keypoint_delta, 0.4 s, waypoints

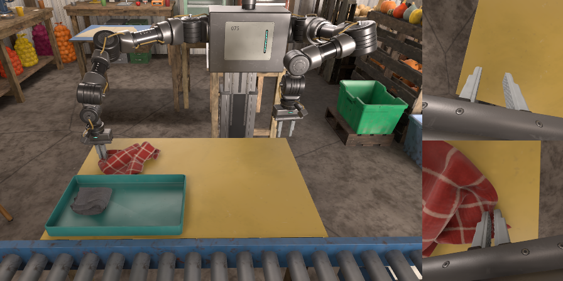R -458 739 1008, 2 100 0, -100 2 -6, 7. L 297 611 991, 0 100 0, -99 0 -14, 36. Base. Camera 1572, 0 55 84, 100 -1 0

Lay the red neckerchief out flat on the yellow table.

R507502500491501501505500501 L500500500 B500500500
